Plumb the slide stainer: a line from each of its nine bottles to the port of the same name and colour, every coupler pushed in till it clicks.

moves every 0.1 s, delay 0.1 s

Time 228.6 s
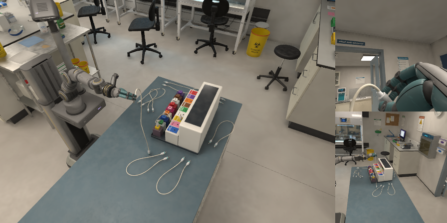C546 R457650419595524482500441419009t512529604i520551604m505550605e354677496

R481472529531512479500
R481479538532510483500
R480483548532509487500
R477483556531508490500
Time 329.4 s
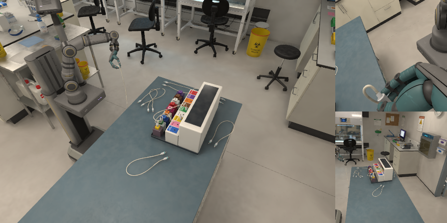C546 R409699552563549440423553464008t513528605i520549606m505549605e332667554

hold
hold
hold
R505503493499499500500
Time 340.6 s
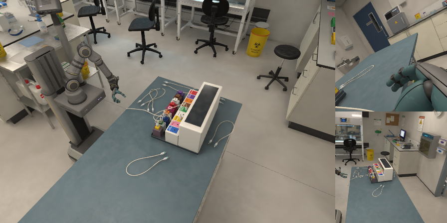C546 R407763534580526446444500417050t513508604i520570605m506571605e350683575

R474564506502525503500
R470554494502527502500
R472539488501525501500
R478526488501520500500
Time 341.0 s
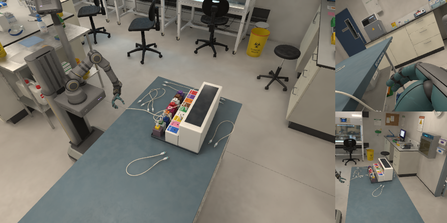C546 R398784538563530428425500434050t513508604i520570605m506571605e361700582

R487514492501512500500
R494506495
hold
hold
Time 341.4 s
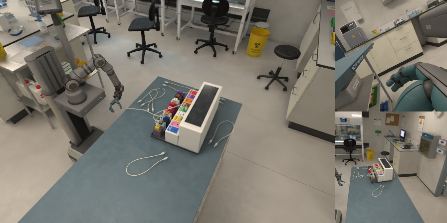C546 R392791535549530419414500448050t513508604i520570605m506571605e366706581

hold
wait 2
R505498499504501504500
R511497498508501508500
R521495498515501514500
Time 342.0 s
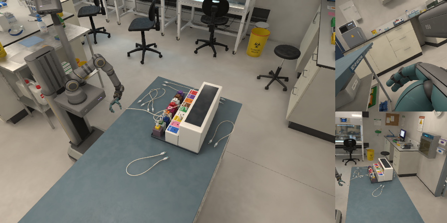C546 R392791535549531419414500448050t513508604i520570605m506571605e366706580

R528495496520501518500
R530497494520501518500
R528500490517501515500
R521507487511500510500
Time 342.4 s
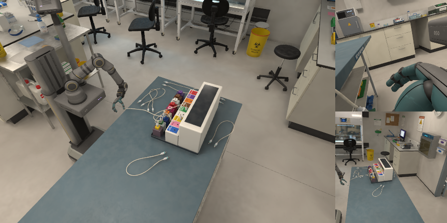C546 R399791534540553426414494449050t513508604i520570605m506571605e368701572

R515511484
R510513485502500502500
R507511487
hold
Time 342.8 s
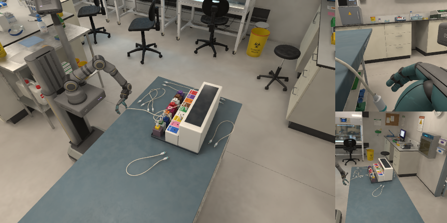C546 R405794530535564431414491449050t513508604i520570605m506571605e371702567

hold
hold
hold
R499500499501500500500t500504500i500497500m499497500
Rt500510500i500491500m499492500
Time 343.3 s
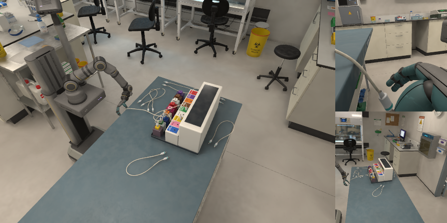C546 R406796528535563431414491449050t513508604i520570605m506571605e372704566

R499500498502500500500t500513500i500488500m500488500
R500500498502500501500t500511500i500488500m500488500e498498501
R500500498502500501500t500501500i500499500m500499500
R500500498502500501500t500506499i500497499m500498499
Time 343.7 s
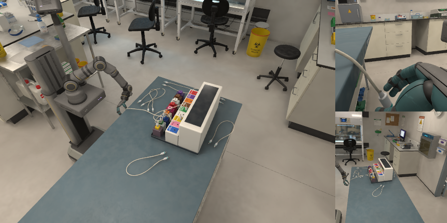C546 R406796528535565432414492449027t513519604i520559605m505560605e372703566

Rt500502500i500497500m500496500
Rm500495500
Rt500499500i500501500m500500501
Rt500507499i500497499m500498499
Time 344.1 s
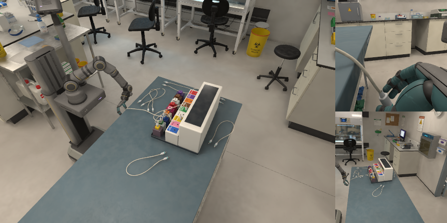C546 R406796528534566433414492449021t513522604i520555605m505556605e372703566

Rt500501500i500499500m500499500
Rt500502500m500498499
Rt500499501m500499501
Rt500502500i500496500m500496500
Rt500503500
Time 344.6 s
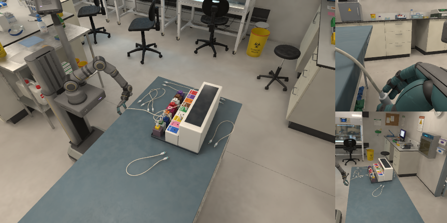C546 R406796528534566433414492449017t513525604i520555605m505554605e372703566

Rt500504500i500496500m500495500
Ri500496500m500495500
Rt500498500i500496500m500501500
Rt500501500i500499500m500499500
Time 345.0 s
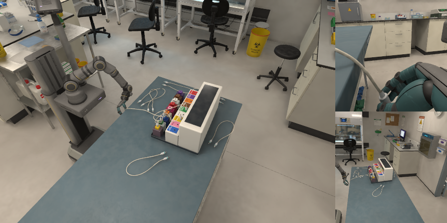C546 R406796528534566433414492449011t513526605i520550605m505550606e372703566

Rt501509498i499498499m500496498
Rt501516495i499496498m500493497
Rt501517494i499494497m499492496
Ri499493497
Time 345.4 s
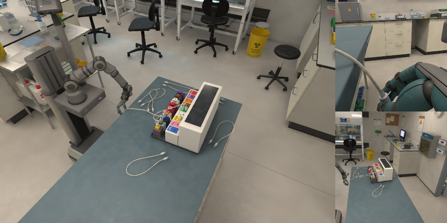C546 R406796528534566433414492449009t513528604i520549605m506550605e372703566

Rm499492497
hold
hold
R500492499502499496500
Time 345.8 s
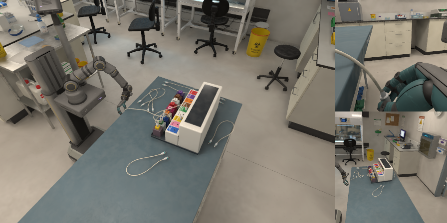C546 R406796528534566433414492449008t513529604i520549605m505549605e372703566

R501482499503497491500
R504465500505494482500
R506451500506491475500
R508440500508489468500
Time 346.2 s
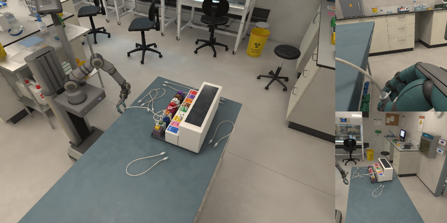C546 R407790528544564437416504446008t513529604i520549605m505549605e368697566

R509434499509488466500
R511430498508489468500
R514428496506491474500
R520426493503494482500
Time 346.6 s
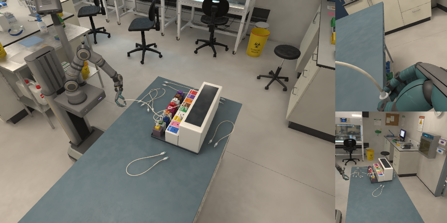C546 R411768529572548449431537438008t513529604i520549605m505549605e352678562

R525424491499496490500
R528424489497498497500
R527427488495499501500
R523440489
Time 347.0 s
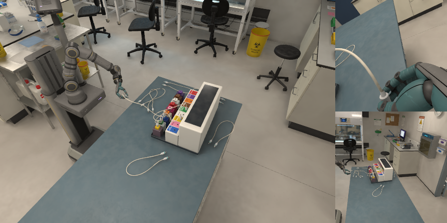C546 R419744526579540453439544434008t513529604i520549605m505549605e338669554

R517456491496500501500
R510474494
hold
hold
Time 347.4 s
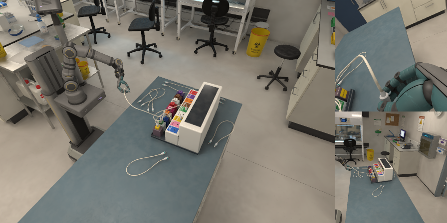C546 R424731524578539452438541433008t513529604i520549605m505549605e336668552

R500499499500500500500
hold
hold
hold
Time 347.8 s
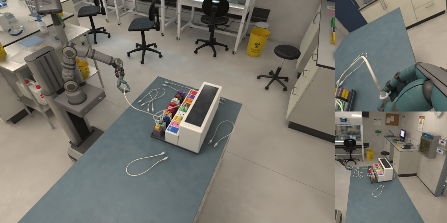C546 R425729524578539452438541433008t513529604i520549605m505549605e335668552

hold
hold
R500501499
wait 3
Rt499515495m500492496
B504500500
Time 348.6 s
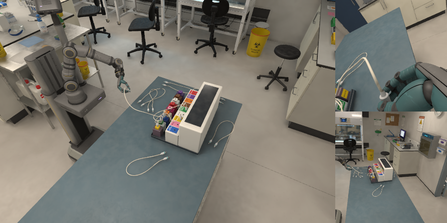C546 R425730524578539452438541433008t513529604i520549605m505549605e336668552

B516500500
B533500499
R504501497 B548500499
B554500498
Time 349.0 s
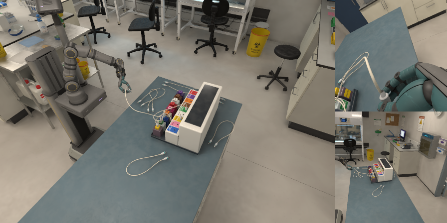C546 R429729521578539452438541433008t512528604i520549605m505549605e341668549

B551500499
B540500499
B523500500
hold
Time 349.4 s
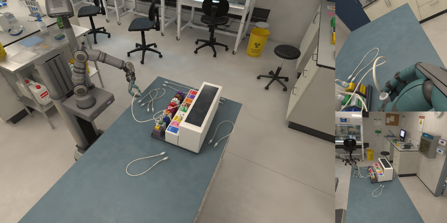C546 R448730511578539451438541433008t512528604i520549605m505549605e358668540

hold
hold
hold
hold
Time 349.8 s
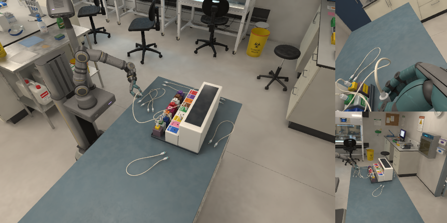C546 R449730510578539451438541433008t512528604i520549605m505549605e360668539

hold
hold
hold
Rt501516494
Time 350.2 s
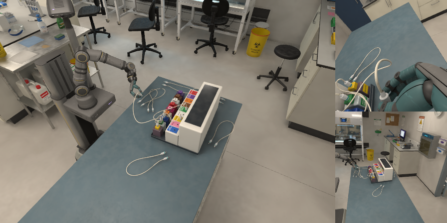C546 R449730510578539451438541433008t512528604i520549605m505549605e360668539

R502499498500499500500
R508497492499496498500
R517493484498491496500
R531488470497485494500
R542483457496481493500
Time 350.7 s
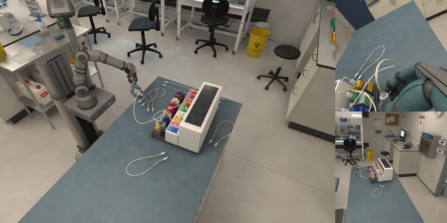C546 R452729508581537455443541429008t513529604i520549605m505549605e360668538

R550480446495482496500
R554478439494486499500
R554477435494491503500
R554477432494494505500
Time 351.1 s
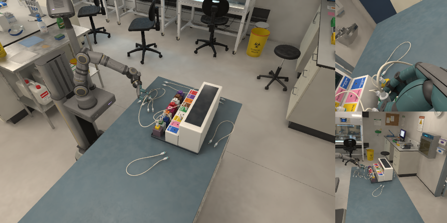C546 R468722492590531469458539418008t513529604i520549605m505549605e363669536

R552479431492495507500
R551484431489494508500
R549492432484490510500
R547501434479486511500
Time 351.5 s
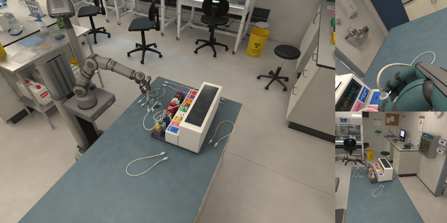C546 R485716471589536471460528413008t513529604i520549605m505549605e377677530

R542511438478485511500
R538521447479486510500
R532531460485490507500
R526539472490493504500
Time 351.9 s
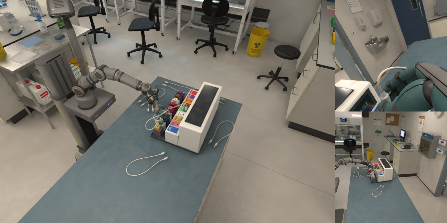C546 R498720452588541476472503404008t513529604i520549605m505549605e390691520

R519540483
R513537490
R508527495
R505519497
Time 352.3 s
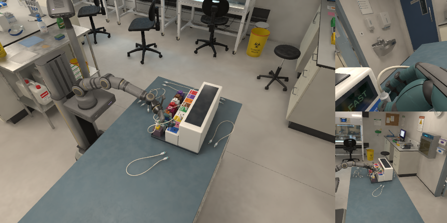C546 R504732446588542477476497403008t513529604i520549605m505549605e397704514

hold
hold
hold
hold
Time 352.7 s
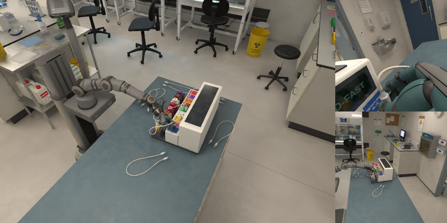C546 R506736446588541477476497403008t513529604i520549605m505549605e398708514

hold
hold
R499499500
hold
hold
R499499500
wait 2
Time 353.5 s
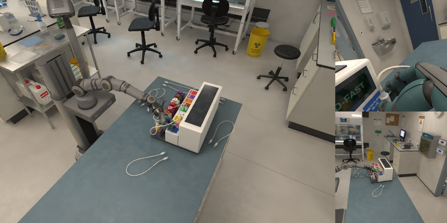C546 R505736446588541477476497403008t513529604i520549605m505549605e398708514

hold
R500501500
R500502500501500501500
R500504500
R499505499501500502500
R499507498501500502500
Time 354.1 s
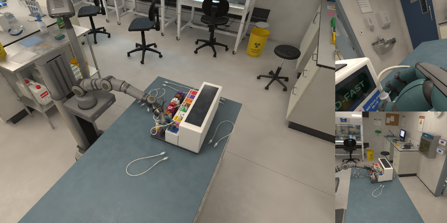C546 R506736446588542477476497403008t513529604i520549605m505549605e398708514

R499507498502500502500
R499507499
R499506500
R499506500
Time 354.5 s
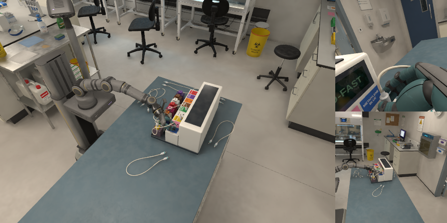C546 R505739446587544478476498403008t513529604i520549605m505549605e398709513

R499506500
R499506499
R500507500
hold
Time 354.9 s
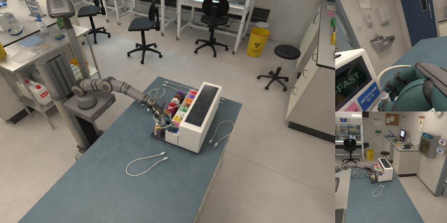C546 R505741446587544478477498403008t513529604i520549605m505550605e399709513

hold
hold
hold
Rt501513495i499494498m500493497
Rt501506498i499499500m500498499
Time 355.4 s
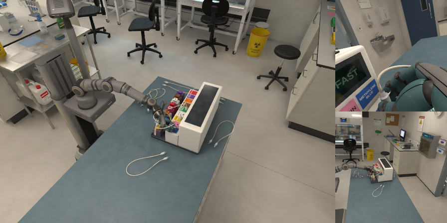C546 R505742446587544478476498403008t513529604i520549605m505550605e399710513

Rt500497500i500505501m500504500
Rt500494501i500507501m500506500
Rt500493501i500506500m500506500
R499500499t500495500i500503500
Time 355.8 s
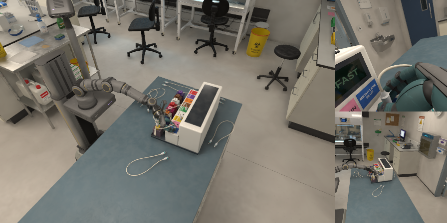C546 R505742446587544478477498403014t513526604i520553606m506553605e399710513

Rt500498500m500501500
hold
R499499499500500499500e502500504
R499498499500500498500t500501500
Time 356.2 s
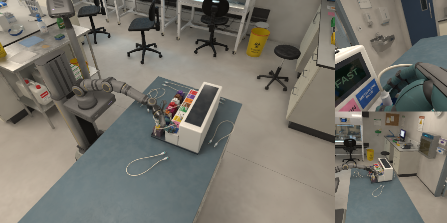C546 R505742446587544478477498403022t513522605i520556605m506557605e399710513

R499498500499500495500
R499496500499500492500
R498496500498500490500
R498496500499500490500
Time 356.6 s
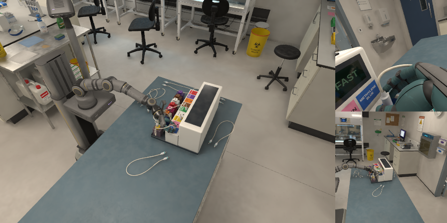C546 R505742446589541478477499403021t513523605i520556605m506556605e399710515

R498497500499500492500
hold
hold
R499499499
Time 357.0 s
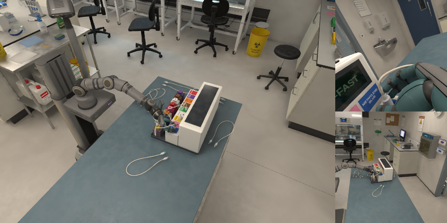C546 R505740446592532478477500403021t513523605i520556605m506556605e400709519

hold
hold
Rt500505500i500494500m500495500
hold
Rt500505500i500494500m500495500
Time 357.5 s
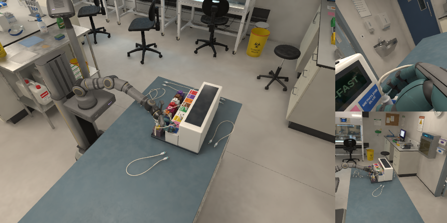C546 R505740446592531478476500403019t513524605i520555606m506555605e400710519

Rt500505500i500494500m500495500
Rt500505500i500494500m500499500
Rt500500499i500494500
Rt500499499i500493499
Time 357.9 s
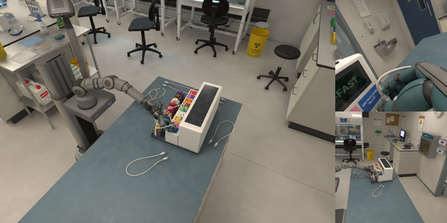C546 R505740446592531478476500403008t513528605i520547606m506552606e400709519

Ri500493498
Rt500502500i499496499m500498499
Rt501513497i497494498m499494498
Rt502522492i496491496m499490496
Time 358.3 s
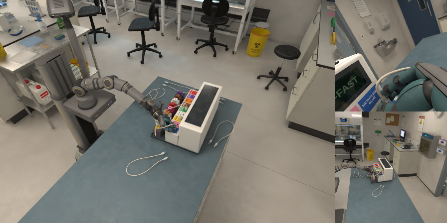C546 R505740446592531478476500403008t513526605i521543606m506551605e400709519

Rt503528488i496486494m499487494
hold
Rt504527487i498486493
Rt505529486i500484493m499486493
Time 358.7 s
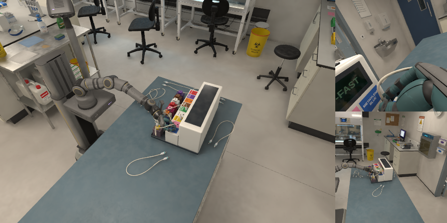C546 R505740446592531478476500403004t511529604i515542605m506549605e400709519

Rt505530486
hold
Rm497485493
R499502499
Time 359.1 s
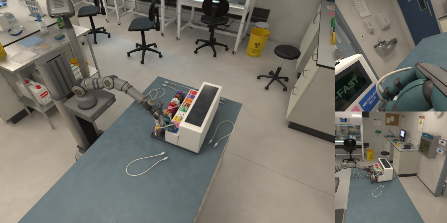C546 R505740446592531478476500403003t512529604i519541605m507549605e400709519

R499504499
R500508500
R500510500
R500512500
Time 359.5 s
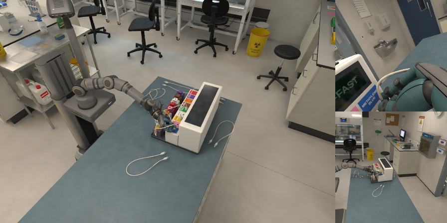C546 R505740446592531477476500403003t512529605i519541605m500548605e401710519

R500514500
R501517500
R501519499
R501519499501500501500
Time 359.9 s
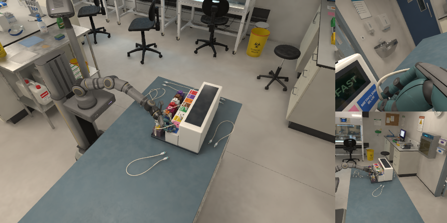C546 R504741446593530477476499403003t514529605i519541605m500548605e401710520

hold
hold
hold
hold
R501508499t501527487i496487494m504487493
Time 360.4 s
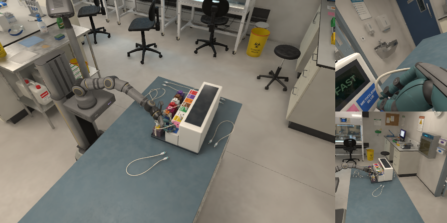C546 R504741446593529477476499403003t515530605i520542605m500549605e401712520

R500500500t499512495i499500499m504496497
R500497499t497494499i501515501m503507499
Rt497487500i499518500m501512500
R499497498t497485500i499517499m501512500
